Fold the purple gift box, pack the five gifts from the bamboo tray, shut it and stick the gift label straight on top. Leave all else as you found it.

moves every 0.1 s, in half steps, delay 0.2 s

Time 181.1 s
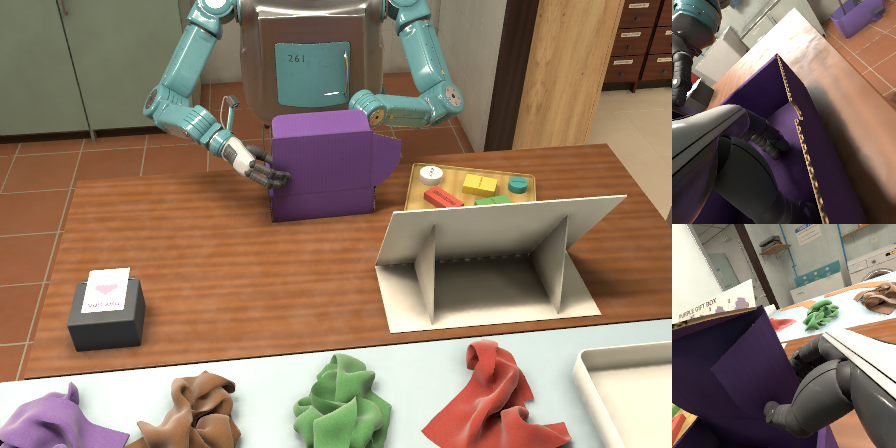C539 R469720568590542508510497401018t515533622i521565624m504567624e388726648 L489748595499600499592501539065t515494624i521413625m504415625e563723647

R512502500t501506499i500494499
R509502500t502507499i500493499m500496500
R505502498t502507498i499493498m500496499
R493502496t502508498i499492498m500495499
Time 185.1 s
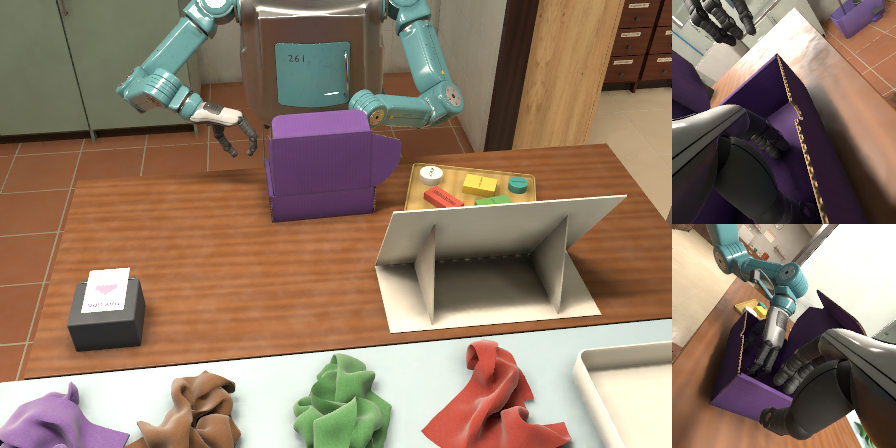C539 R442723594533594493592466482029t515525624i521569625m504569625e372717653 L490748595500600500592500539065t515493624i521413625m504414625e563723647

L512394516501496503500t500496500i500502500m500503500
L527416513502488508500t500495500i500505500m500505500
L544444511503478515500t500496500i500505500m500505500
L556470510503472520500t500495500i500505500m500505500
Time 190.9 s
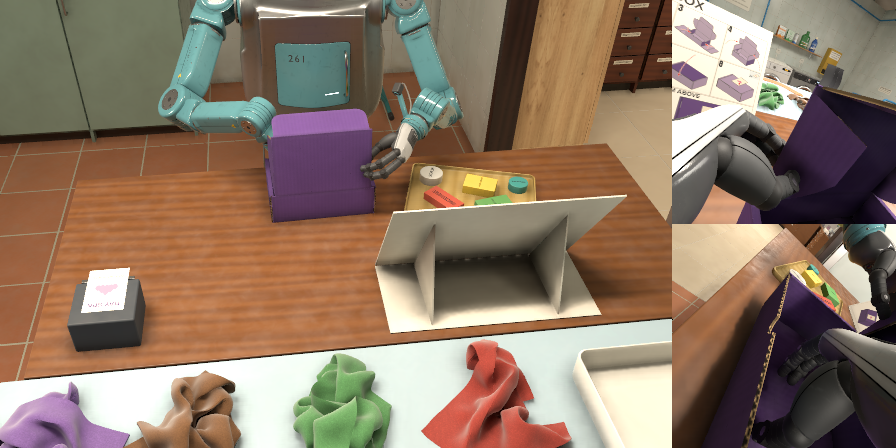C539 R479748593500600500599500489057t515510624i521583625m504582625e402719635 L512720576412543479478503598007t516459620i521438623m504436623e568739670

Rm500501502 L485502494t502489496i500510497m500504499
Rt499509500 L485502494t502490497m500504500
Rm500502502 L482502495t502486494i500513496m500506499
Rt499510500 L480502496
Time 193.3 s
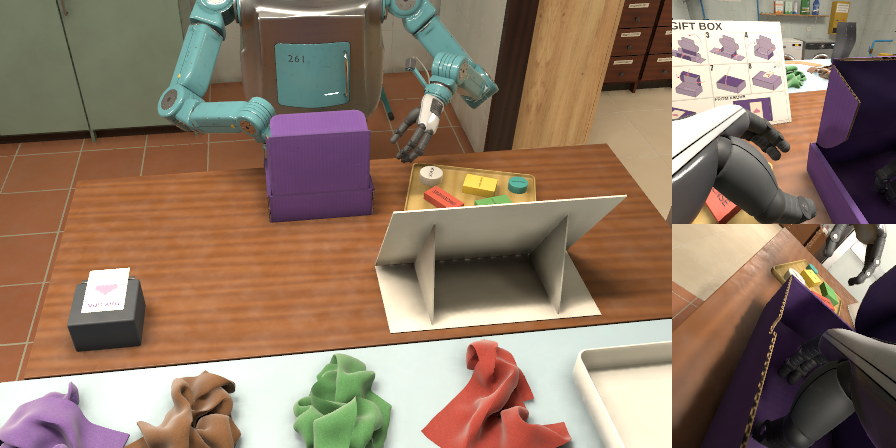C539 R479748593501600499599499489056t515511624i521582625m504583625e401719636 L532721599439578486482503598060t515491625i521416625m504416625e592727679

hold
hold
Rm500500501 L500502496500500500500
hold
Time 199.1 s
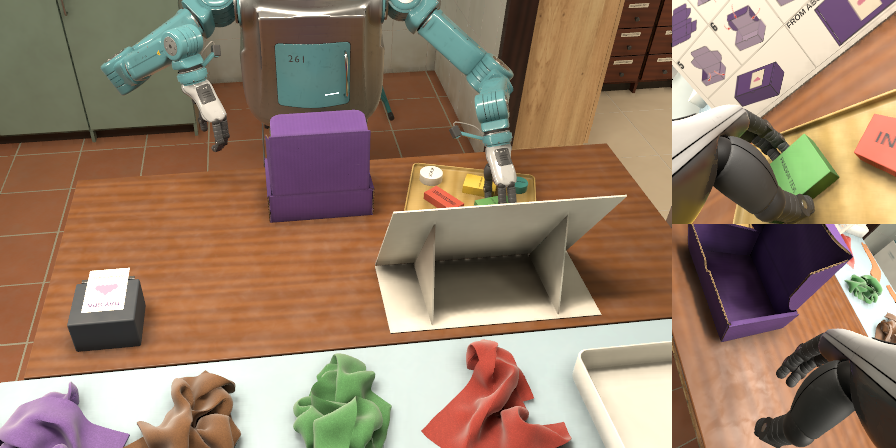C539 R425716599484597521559526423050t515514624i522579625m504579625e368699644 L588746574500600500470500595052t515487625i521420626m504420626e596713667

L500480500t501485498i500512499m500507499
L500460500m500507499
L500448500t501485498
L500452500
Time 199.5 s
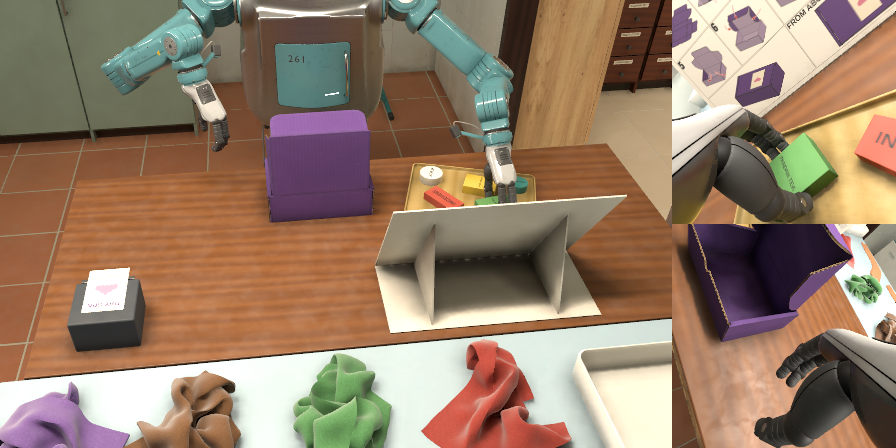C539 R425716599484597521559526423050t515514624i522579625m504579625e368699644 L588743574500600500470500595050t515485624i521420625m504420625e596712666

L500468500
hold
hold
hold
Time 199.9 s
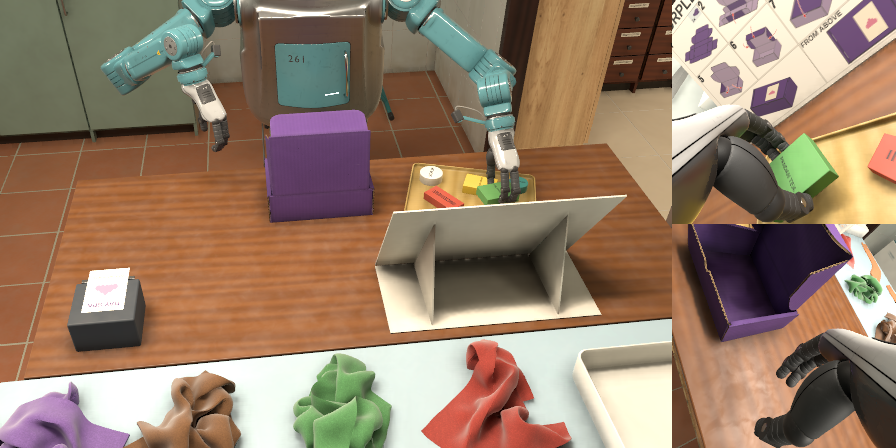C539 R425716599484597521559526423050t515514624i522579625m504579625e368699644 L588735574500600500470500595050t515485624i521421625m504420625e597710665

L466478520
L432454540
L416448554500504500500
L412458557500506500500
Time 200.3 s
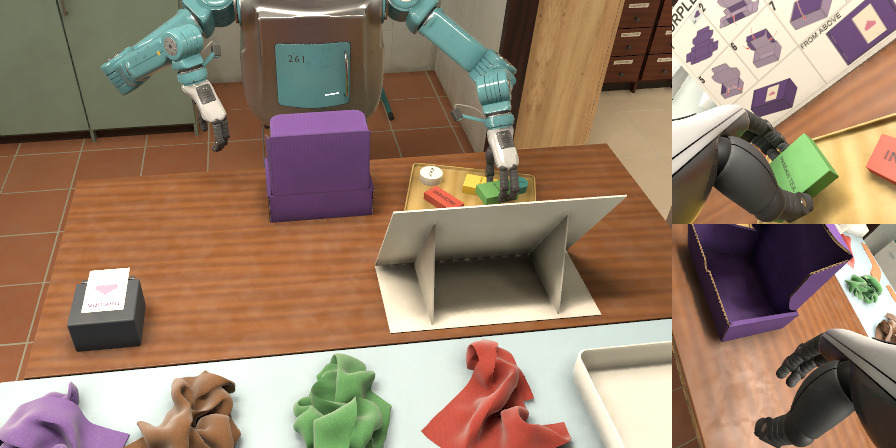C539 R425716599484597521559526423050t515514624i522579625m504579625e368699644 L584732577500600500470500596050t515485624i521421625m504420625e597710665

L409474557500510500500
L404488559502514501500
L403496561502518501500
L403498561500518500500
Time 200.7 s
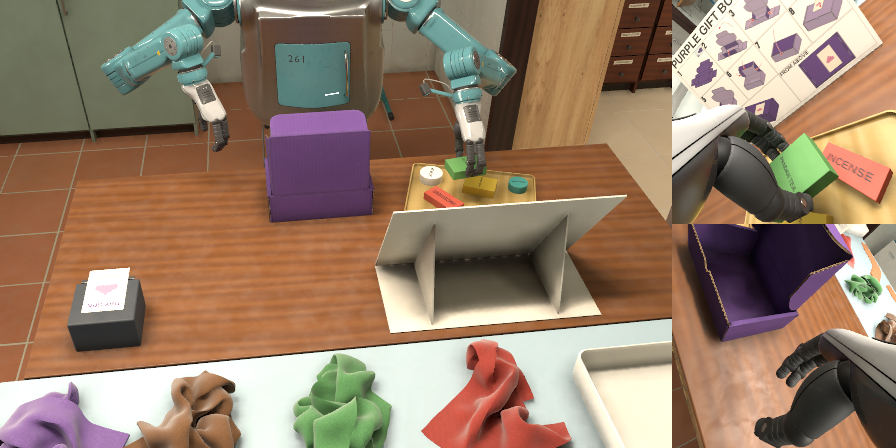C539 R425716599484597521559526423050t515514624i522579625m504579625e368699644 L566725588501600499476501597050t515485624i521421625m504420625e596711666

L403498561500518500500
L402498558502518501500e483502477
L401498555501518503500e490482469
L400498553500518500500e486470458
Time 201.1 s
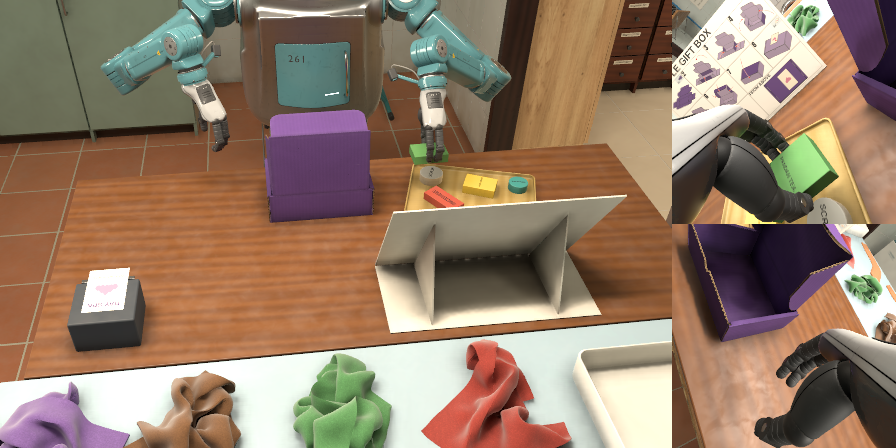C539 R425716599484597521559526423050t515514624i522579625m504579625e368699644 L545724601501600498488502599050t515485624i521421625m504420625e592714663

L395498538500514500500e467466439
L389498519502510501500e448462424
L388500500e435456419
L391500486e427450421
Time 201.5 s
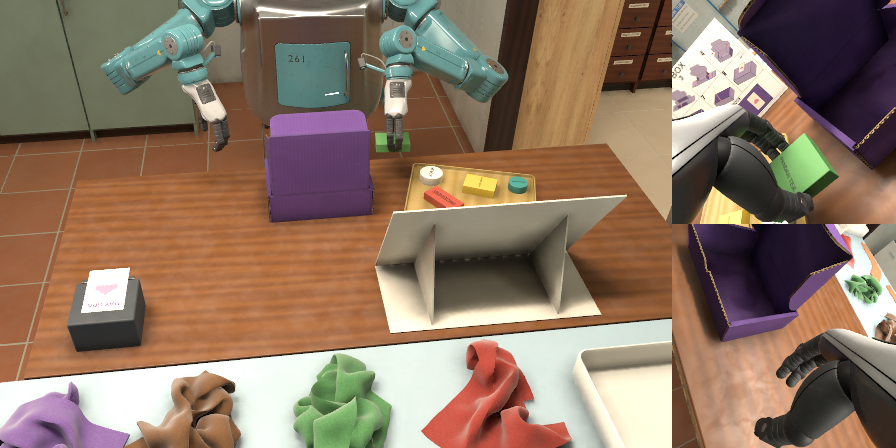C539 R425716599484597521559526423050t515514624i522579625m504579625e368699644 L524724610501600498499502600050t515485624i521421625m504420625e586707651

L404502463501496503500e427442433
L421508441502490501500e431452446
L450516416502482501500e441474465
L478530408501480503500e455500482
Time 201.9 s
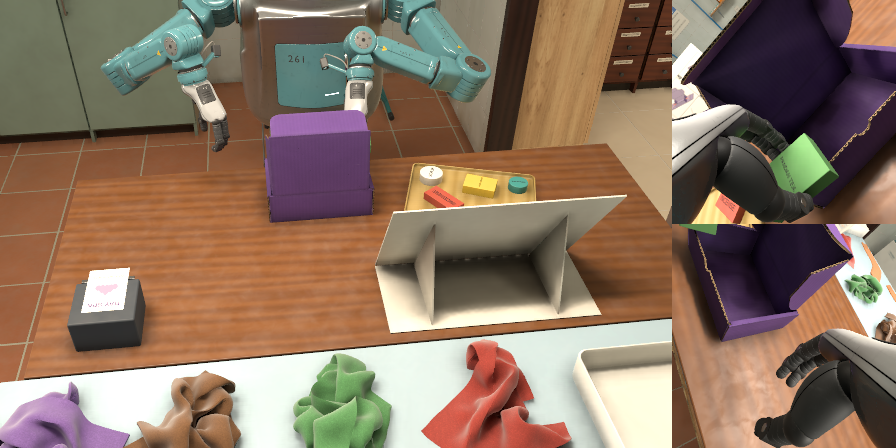C539 R425716599484597521559526423050t515514624i522579625m504579625e368699644 L503724605501600499498501600050t515485624i521421625m504420625e570696636

L494562433501486503500e479524500
L500592466499494502500e496542511
L502592488
L505574496
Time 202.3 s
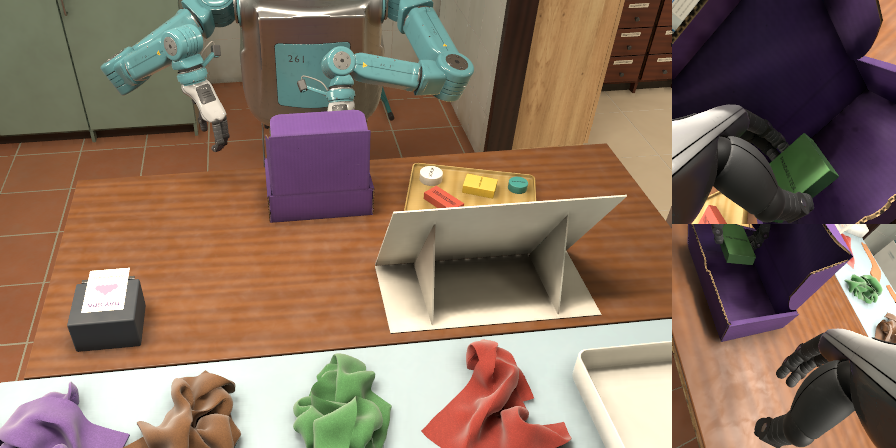C539 R425716599484597521559526423050t515514624i522579625m504579625e368699644 L497734590501600501487499599050t515485624i521421625m504420625e564699635

L503542499
Lt500488498i500508499m500504499
Lt500496500i500503500m500501500
Lt500501500i500499500m500499500
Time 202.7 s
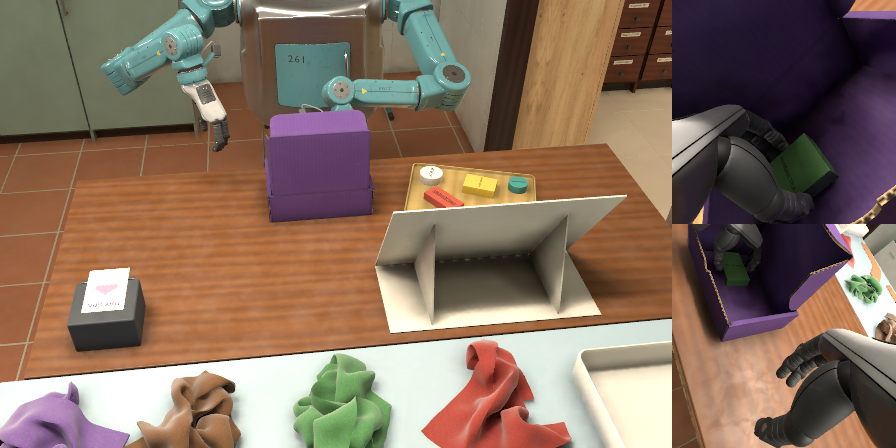C539 R425716599484597521559526423050t515514624i522579625m504579625e368699644 L498746589500600500487500599050t515485624i521421625m504420625e564705637

Lt500501500m500499500
Lt500501500i500498500m500498500
Lt500502500i500498500m500497500
Lt500506500i500494500m500494500
Lt500506500
Lm500497500
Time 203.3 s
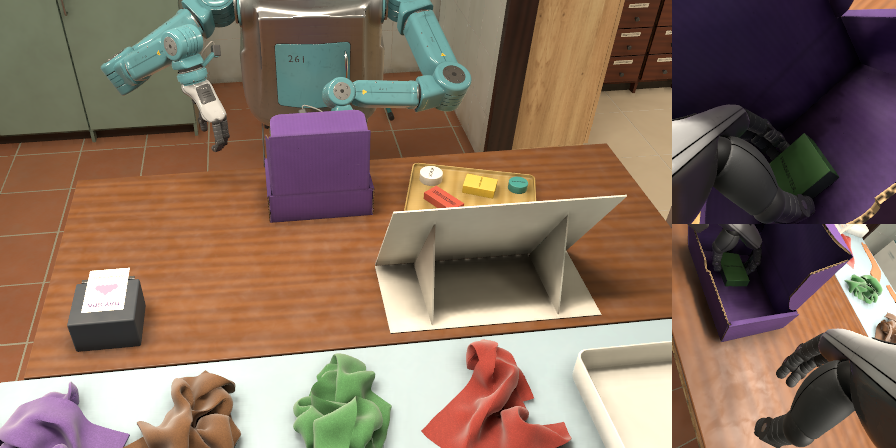C539 R425716599484597521559526423050t515514624i522579625m504579625e368699644 L498746589500600500487500599056t515488625i521418625m504417625e565705637

Li500499500
hold
hold
L500458500
L501414503
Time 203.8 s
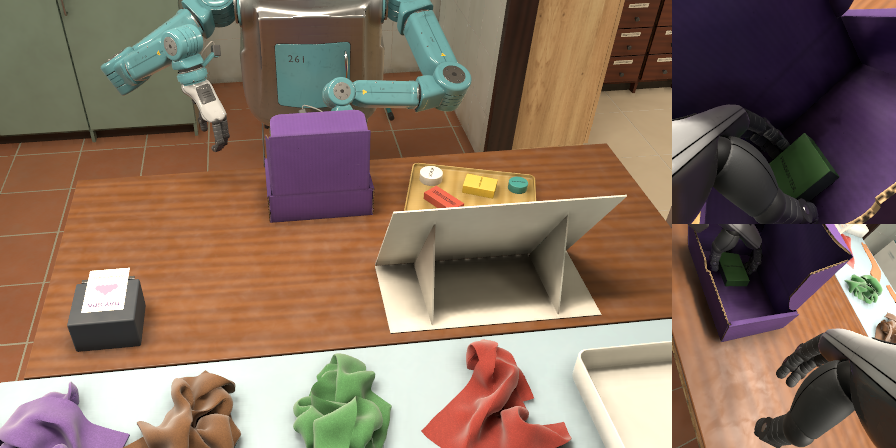C539 R425716599484597521559526423050t515514624i522579625m504579625e368699644 L498746589500600500487500599066t515494625i521413625m504413625e565705637

L501398514500502500500e502450483
L502414533500506500500
L505442562498514499500
L512470586498518499500e534480509
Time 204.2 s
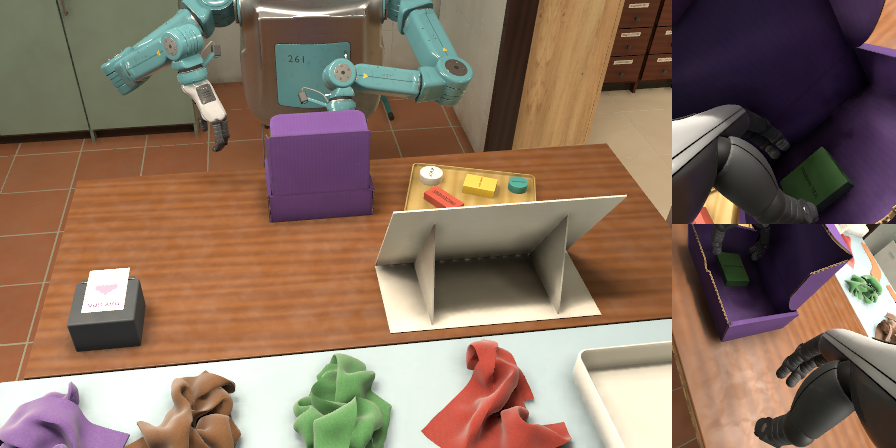C539 R425716599484597521559526423050t515514624i522579625m504579625e368699644 L498733590500600500487500599066t515494625i521413625m504413625e565698634

L538488585500516500500e563474523
L567494564500512500500e584480539
L591498541e594490556
L603502525503502499500t500503500i500497500m500497500e600492571
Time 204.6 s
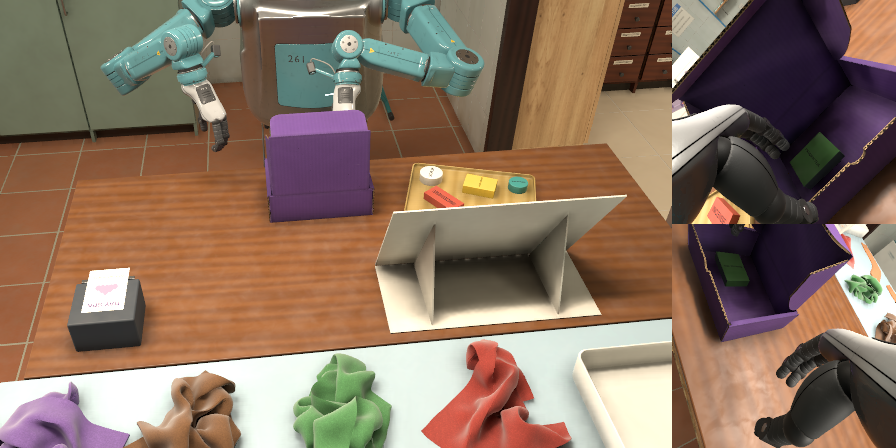C539 R425716599485597521559526423050t515514624i522579625m504579625e368699644 L503724607500600498499502600066t515494625i521413625m504413625e578692639

L606502510503504499500t500504500i500496500m500496500e600486587
L607502500503508499500i500496500m500496500
L607502488501514498500
L606504478500520500500
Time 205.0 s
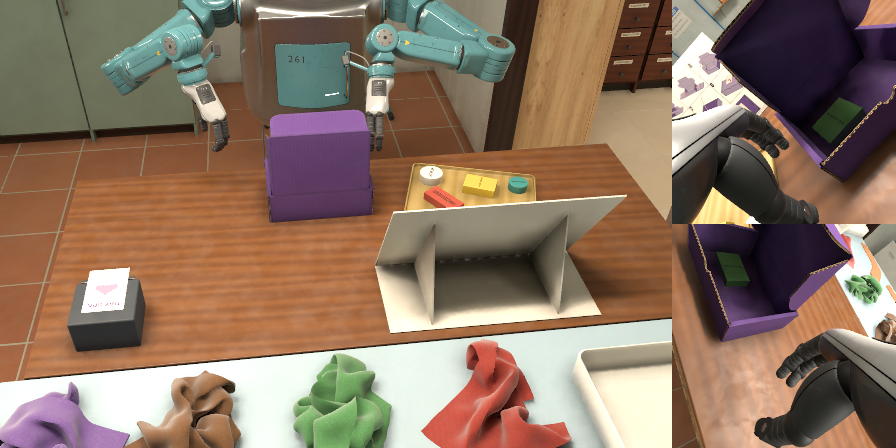C539 R425716599485597521559526423050t515514624i522579625m504579625e368698645 L525724611500600498503502600071t515496625i521410625m504410625e598690656

L604504473502524501500
L603502470502524501500
L604504468501524498500
L602508467501522498500
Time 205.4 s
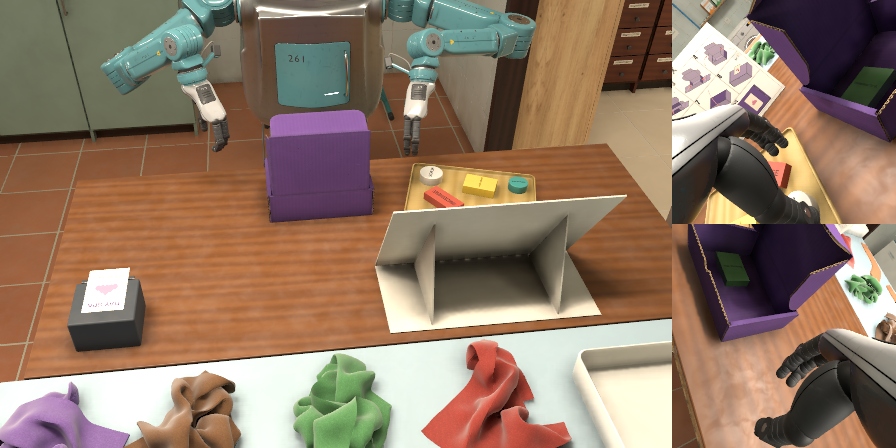C539 R425716599485597521559526423050t515514624i522579625m504579625e368699645 L544725607500600499515501599074t515497625i521409625m504409625e609686672

L601516469500518500500
L600524471500512500500
L598532472
L590536474
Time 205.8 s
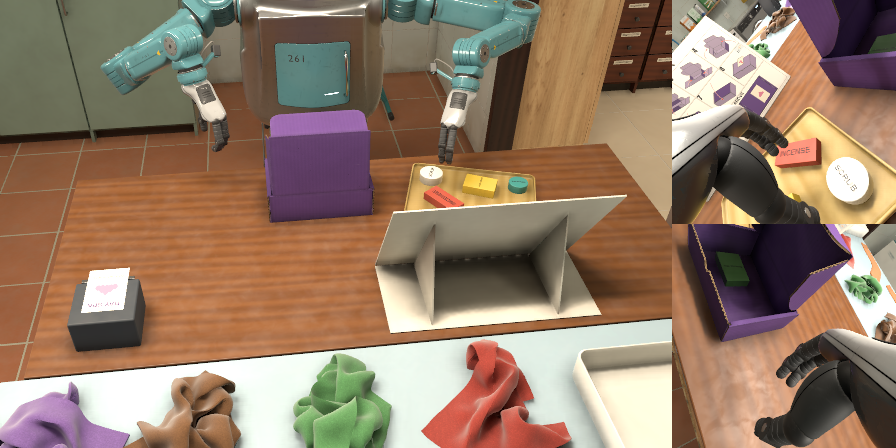C539 R425716599485597521559526423050t515514624i522579625m504579625e368699645 L568727600500600500531500595074t515497625i521409625m504409625e613683686

L557526483
L522510494
hold
hold
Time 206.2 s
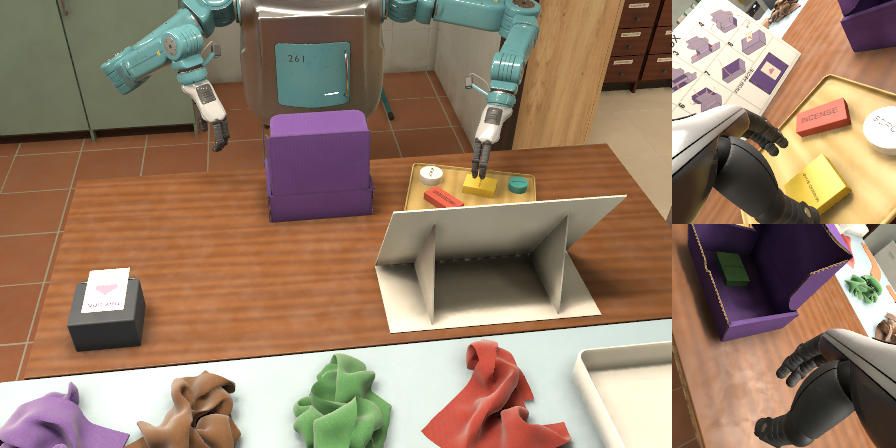C539 R425716599484597521559526423050t515514624i522579625m504579625e368699645 L583733596500600500533500595074t515497625i521409625m504409625e614683687

L498536499
L498568499500498500500
L500574500
L500554500500498500500
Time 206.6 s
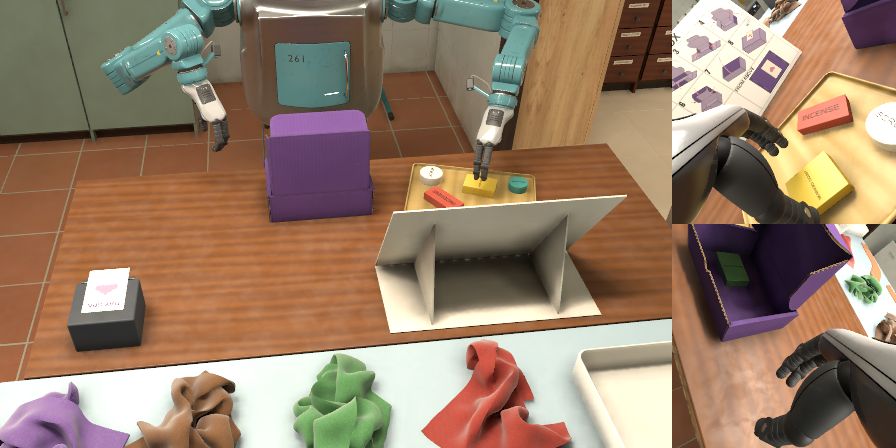C539 R425716599484597521559526423050t515514624i522579625m504579625e368699645 L583738596500600500532500595074t515497625i521409625m504409625e613685686

L499530502
hold
hold
Lt500498500i500503500m500503500
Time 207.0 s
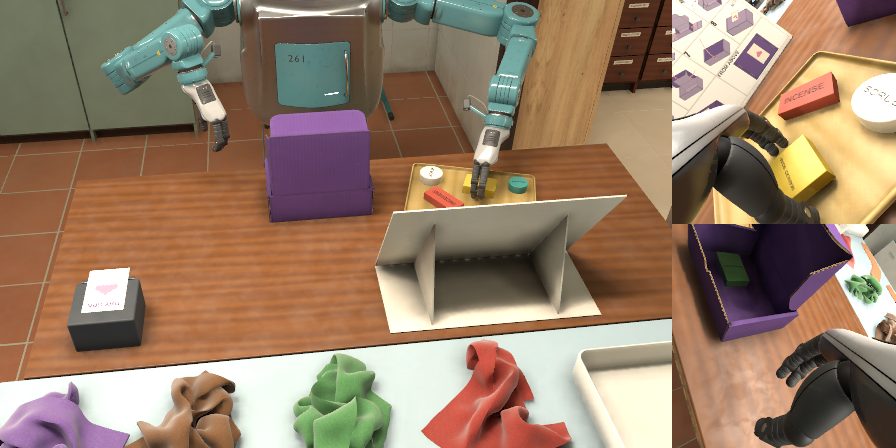C539 R425716599484597521559526423050t515514624i522579625m504579625e368699644 L583747596500600500531500595074t515497625i521409625m504409625e613687686

Lt500492500i500508500m500509500
Lt500489500i500512500m500512500
Lt500489500i500512500m500512500
Lt500490500i500506500m500506500
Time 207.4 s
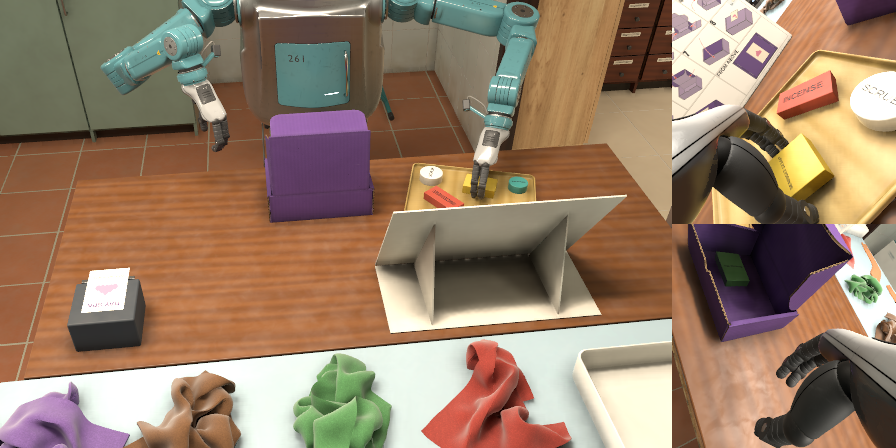C539 R425716599484597521559526423050t515514624i522579625m504579625e368699644 L583747596500600500531500595064t515493625i521414625m504414625e613687686

Lt500497500i500505500m500505500
Lt500500499i500502500m500501500
Lt500494499i500506499m500503499
Lt501486498i500508499m500504499
Lt501484498i500509499
L500496500t501483498i499511499m500506499
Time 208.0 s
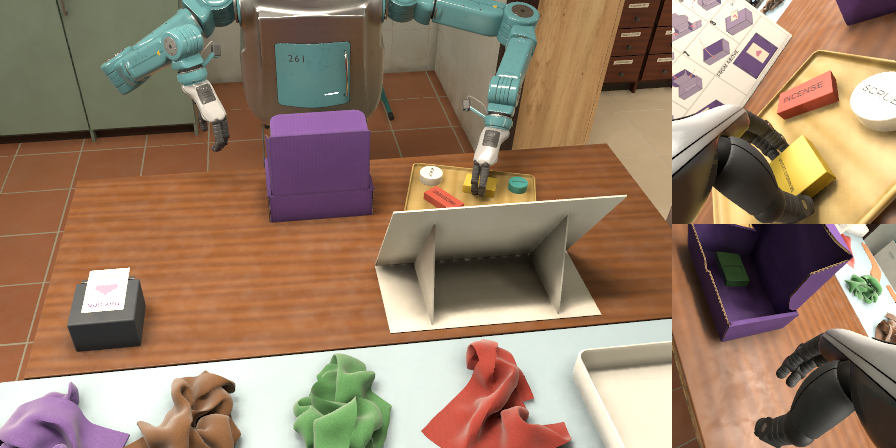C539 R425716599484597521559526423050t515514624i522579625m504579625e368699644 L583747596500600500531500595049t515487624i521423625m504423625e613687686

L500478500m500507499
L499456497i499512498
L500444500i500511498
L500446500
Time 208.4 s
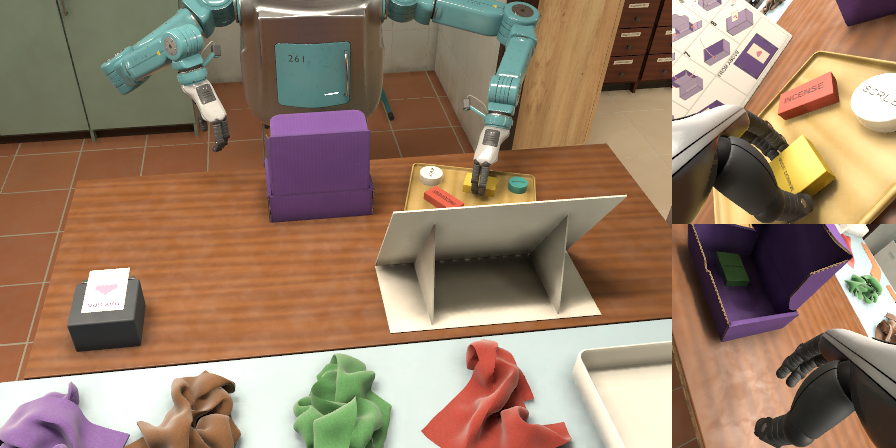C539 R425716599484597521559526423050t515514624i522579625m504579625e368699644 L583744596500600500531500595047t515486624i521424626m504423625e613686686

L500466500
hold
L500498500
hold
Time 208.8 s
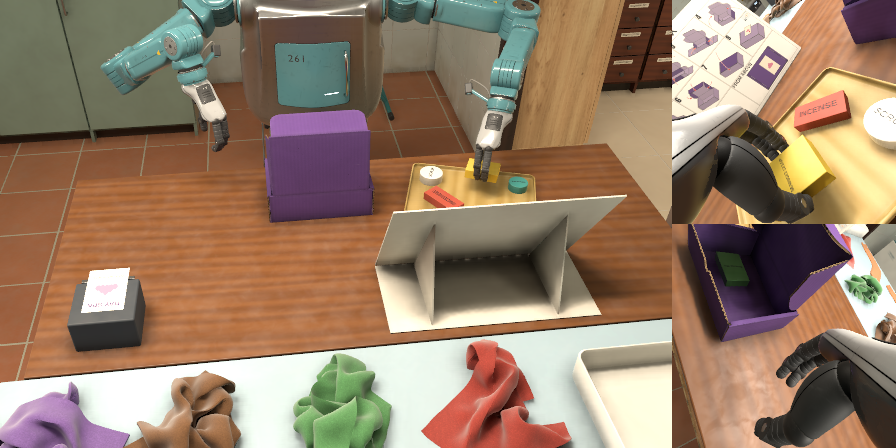C539 R425716599484597521559526423050t515514624i522579625m504579625e368699644 L583735596500600500531500595047t515486624i521424626m504424625e613684686

hold
L465478510e501488498
L427456521
L408448527498496499500
L405458528500492500500
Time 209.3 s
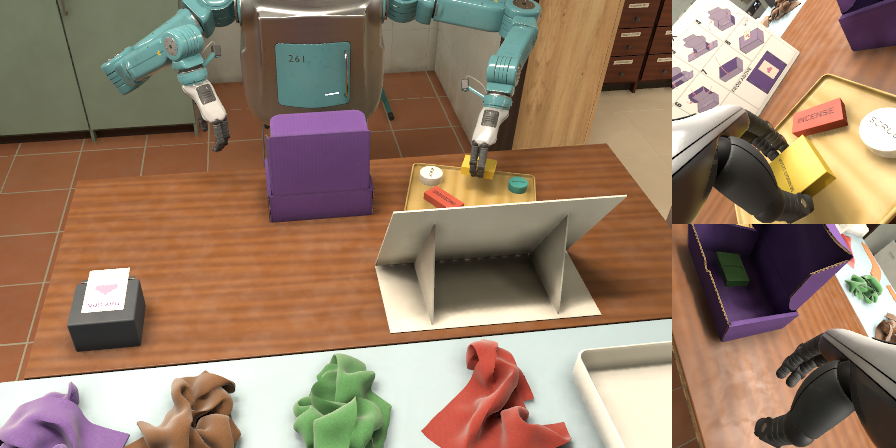C539 R425716599484597521559526423050t515514624i522579625m504579625e368699644 L576731598500600500531500595047t515486624i521424626m504424625e614683686

L402472528500488500500
L400486529500482500500
L399494531499478502500
L397496530499478502500
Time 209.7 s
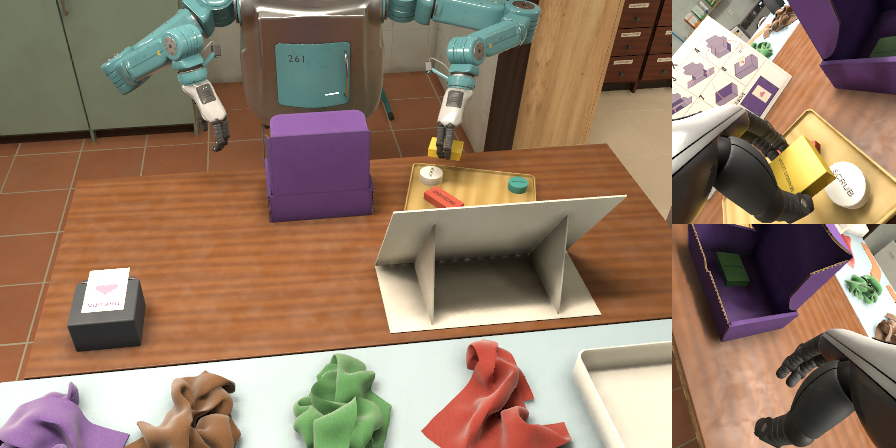C539 R425716599484597521559526423050t515514624i522579625m504579625e368699644 L556725604501600500523500597047t515486624i521424626m504424625e612684680

L395496529499478502500e457520412
L395496525499480502500e442518402
L395498517500482500500e428520394
L393500507500488500500e412520395
